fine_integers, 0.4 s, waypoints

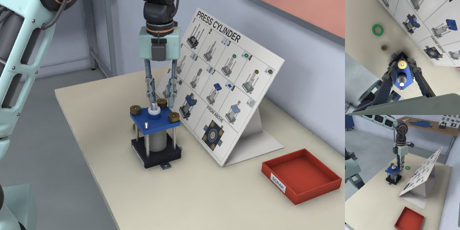R 421 344 938, 0 0 -100, 96 -27 0, 34. Base. Camera 256 -566 1474, 17 83 -54, 98 -21 -1
42137,34420,93783,-25058,-18896,-35,3354,0,0,0

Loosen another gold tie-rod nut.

42108,34396,93813,-30944,-5104,64,3356,-5,17,0
